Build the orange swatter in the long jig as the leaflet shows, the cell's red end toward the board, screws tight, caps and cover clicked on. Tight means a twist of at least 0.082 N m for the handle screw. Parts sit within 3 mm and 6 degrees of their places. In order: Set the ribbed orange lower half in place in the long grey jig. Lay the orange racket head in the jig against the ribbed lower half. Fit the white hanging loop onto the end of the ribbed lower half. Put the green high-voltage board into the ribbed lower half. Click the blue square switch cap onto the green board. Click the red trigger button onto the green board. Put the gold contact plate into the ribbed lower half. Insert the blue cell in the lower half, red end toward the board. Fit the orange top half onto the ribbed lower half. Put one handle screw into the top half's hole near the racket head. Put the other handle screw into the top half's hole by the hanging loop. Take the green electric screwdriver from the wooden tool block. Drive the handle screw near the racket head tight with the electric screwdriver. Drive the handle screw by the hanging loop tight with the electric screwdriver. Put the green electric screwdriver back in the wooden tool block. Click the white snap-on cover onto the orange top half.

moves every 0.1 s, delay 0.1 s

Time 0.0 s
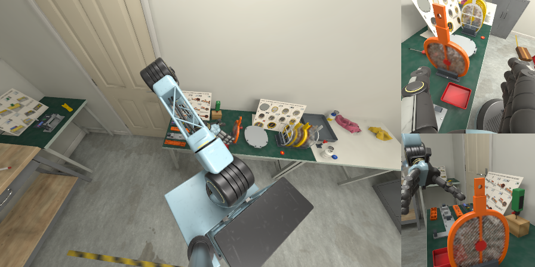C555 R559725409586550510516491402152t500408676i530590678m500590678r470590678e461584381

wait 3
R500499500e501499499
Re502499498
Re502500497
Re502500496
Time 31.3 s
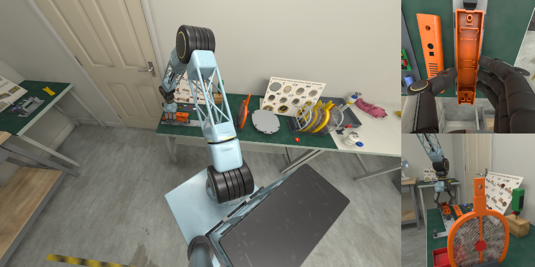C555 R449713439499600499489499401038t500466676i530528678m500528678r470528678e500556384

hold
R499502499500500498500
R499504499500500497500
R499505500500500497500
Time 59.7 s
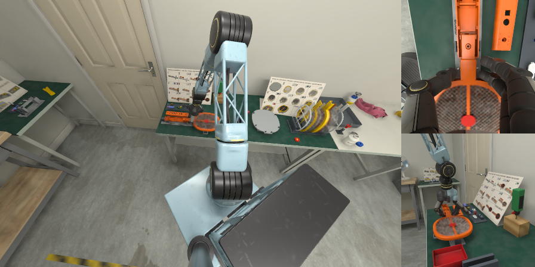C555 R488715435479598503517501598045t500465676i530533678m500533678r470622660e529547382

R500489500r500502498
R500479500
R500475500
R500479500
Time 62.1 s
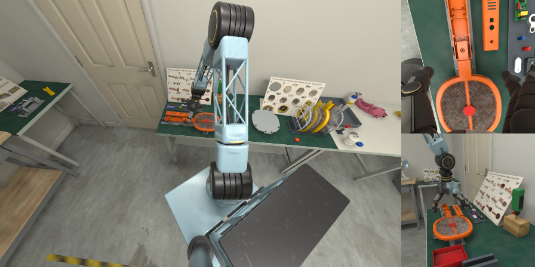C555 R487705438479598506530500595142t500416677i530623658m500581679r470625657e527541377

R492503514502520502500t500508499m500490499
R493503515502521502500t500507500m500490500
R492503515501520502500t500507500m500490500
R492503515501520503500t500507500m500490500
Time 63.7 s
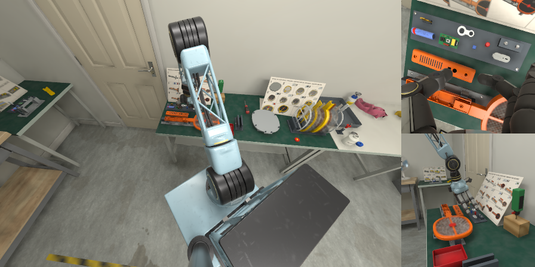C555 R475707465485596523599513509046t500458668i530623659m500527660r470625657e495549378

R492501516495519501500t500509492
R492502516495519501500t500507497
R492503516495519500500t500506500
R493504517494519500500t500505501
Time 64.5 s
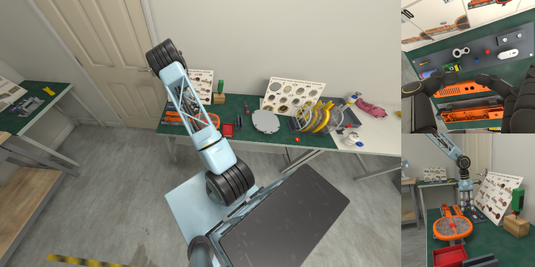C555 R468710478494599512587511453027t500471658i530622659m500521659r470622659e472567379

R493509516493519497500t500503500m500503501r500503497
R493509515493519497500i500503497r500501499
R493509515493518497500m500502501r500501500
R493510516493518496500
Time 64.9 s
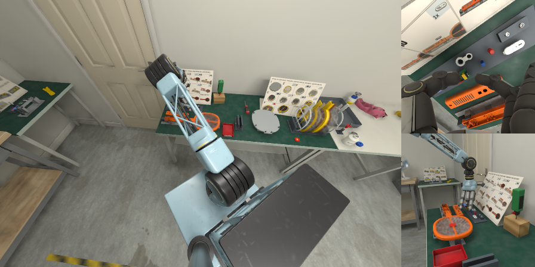C555 R465713484500600502571502430026t500474658i530622660m500523660r470624657e466582383

R494511515494517496500i500504496r500501500
R495512511496512497500
R498513505498506499500
R500511501t500497500m500504500
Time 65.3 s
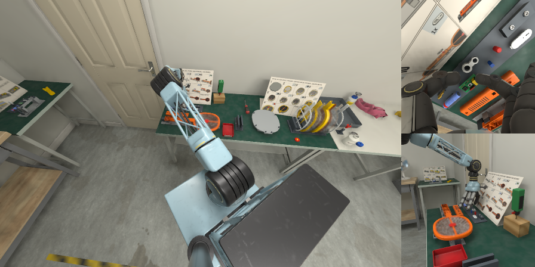C555 R463718489505600494555492417027t500474658i530622659m500524660r470625656e465598388

Rt500494500m500506500
hold
Rm500503500
hold
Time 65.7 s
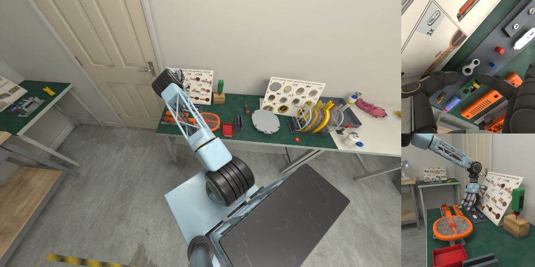C555 R463720489504600494555492417037t500469658i530622659m500529660r470625657e466600390

hold
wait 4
R501507500t500505500i500503498m500496500
R501513500t500506500m500495500
R501516500m500495500
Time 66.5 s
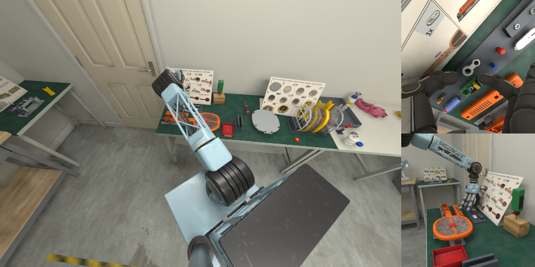C555 R463722489504600494555492417035t500470658i530623658m500528660r470625657e466601390

R500513500t500502500i500499500m500498499r500499501
R500508500t500499500i500501499m500499500r500499500
R500503500t500502500i500501499m500496500
Rt500503500m500496500
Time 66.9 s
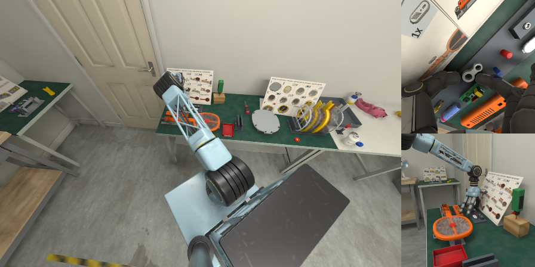C555 R463726489504600494555492417028t500473658i530624657m500524660r470623659e466604391

Rt500504500m500495500r500503497
Rt500504500m500495500
Rt500504500m500495500
Rt500499500m500499500
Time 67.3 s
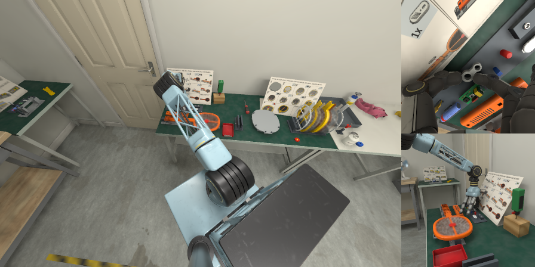C555 R463726489504600493555492417019t500477658i530624657m500519660r470621660e466604391

Rt500500499i500498502m500498499r500503498
Rt500501498i500495505m500496497r500499501
Ri500493506m500496498r500496504
Rt500503499i500492506m500495499r500493505
Ri500492506m500496499r500493506
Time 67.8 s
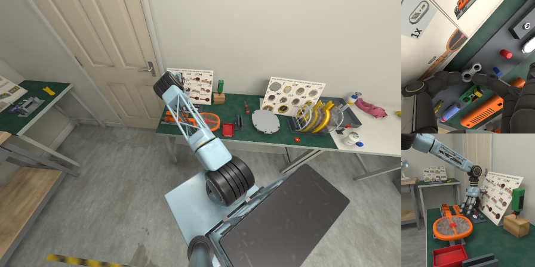C555 R463726489504600494555492417018t500476657i530620661m500518659r470621660e466604391

Ri500492506r500494505
Rt500504499i500492505m500496498
Ri500494504r500495504
Ri500495503
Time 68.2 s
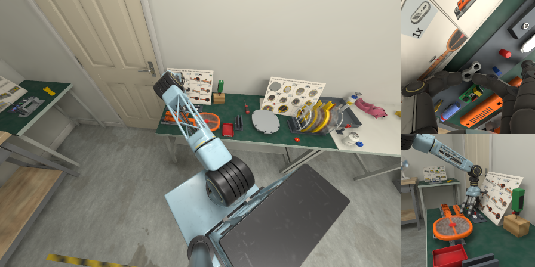C555 R463726489505600493555492417017t500477658i530610668m500517660r470618663e466604391

Ri500494503m500494498r500494504
Ri500494503r500492506
Ri500493504r500492506
Ri500493503
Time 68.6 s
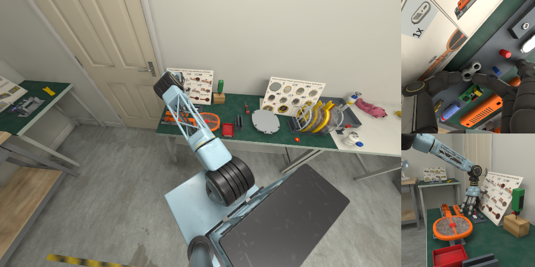C555 R463726489505600493555491417017t500477658i530602673m500517660r470617664e466604391

hold
Ri500495502r500492506
hold
hold
R500486501
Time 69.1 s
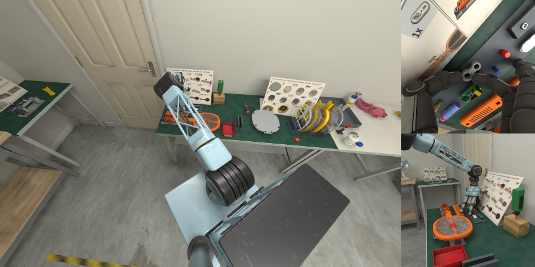C555 R463725489505600492555491417017t500477658i530598675m500517660r470616665e466605391

R498470498
R487466486
R475475470
R466487460
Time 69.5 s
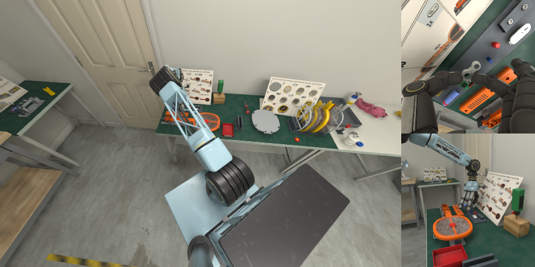C555 R460716485504600494555493417017t500477658i530595676m500517660r470609670e464596388

R464492457499500499500
R464495456
R463495456
R463495455
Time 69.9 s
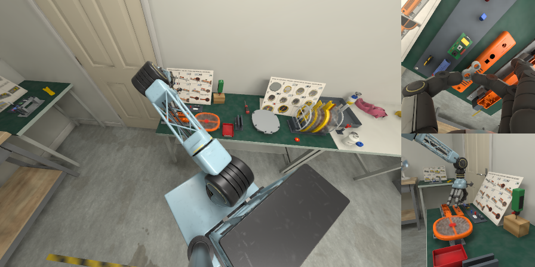C555 R446712468504600493555492417017t500477658i530595676m500517660r470609670e453585375

R464495456
R464496456
R465497458
R474503468
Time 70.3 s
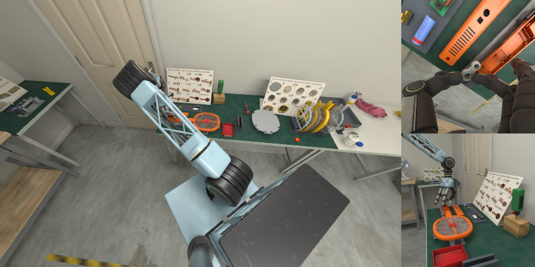C555 R431711450504600493555492417017t500477658i530595676m500517660r470609670e444577361

R485511481
R494511493
hold
R500499500499500500500
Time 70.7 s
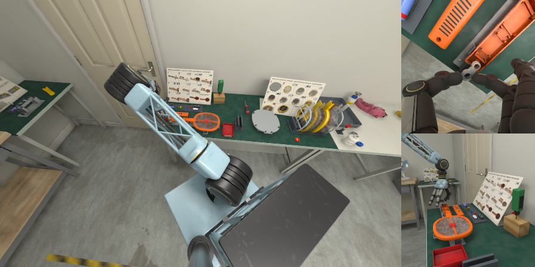C555 R425713443505600493555492417017t500477658i530595676m500517660r470609670e440576355

R501500500
hold
hold
R500501500499502500500
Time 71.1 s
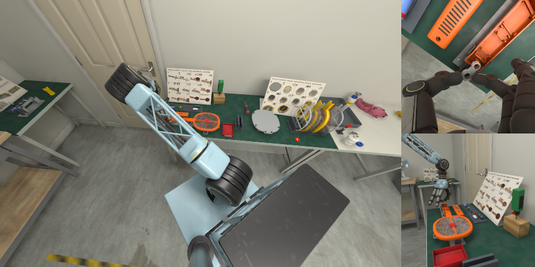C555 R425714443505600492555491417017t500477658i530595676m500517660r470609670e440576356

R501503500499504499500
R501503500499504499500
hold
hold
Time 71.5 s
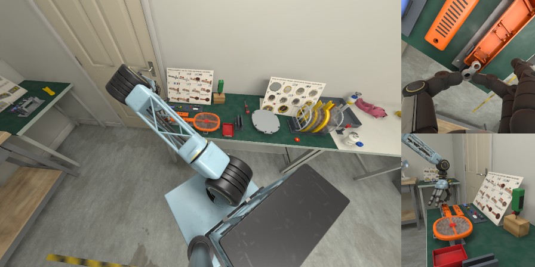C555 R425714442505599491551489415017t500477658i530595676m500517660r470609670e439578356

hold
hold
R499502500
R499504501
R500504500
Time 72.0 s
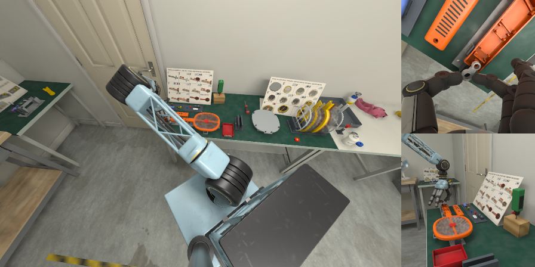C555 R425715443505599491551489415017t500477658i530595676m500517660r470609670e439578357

R501502500
R501500500500500501500t500504499m500493497
R500500500
hold
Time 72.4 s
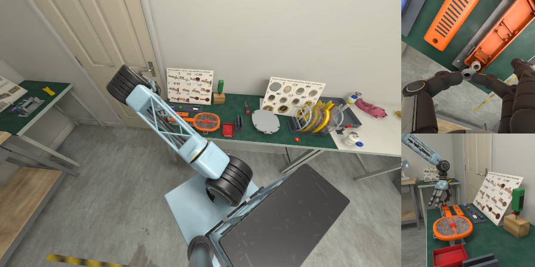C555 R425716443505599491551490415016t500478658i530595676m500517660r470609670e439579357

hold
R500500500501499500500
R501500500501498501500
hold
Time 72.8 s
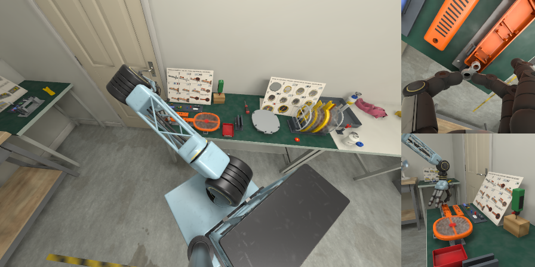C555 R425716442505600491552490415016t500477659i530595676m500517660r470609670e439578357

R501500500
hold
hold
R500500499500498500500
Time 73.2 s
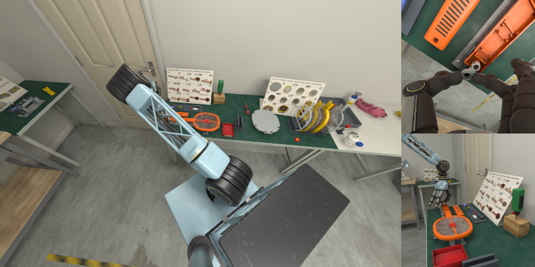C555 R425716442504600492552491415016t500477659i530595676m500517660r470609670e440578357

R501501499500497500500
hold
hold
hold
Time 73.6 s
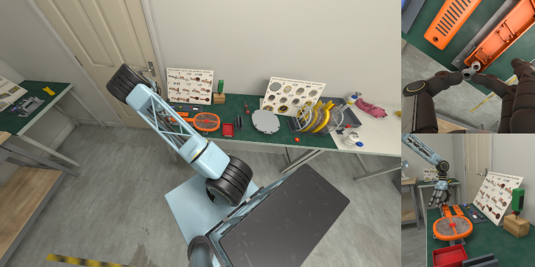C555 R425716442504600492555491417016t500477659i530595676m500517660r470609670e440577357

R500502500501499500500
R501504500
hold
hold
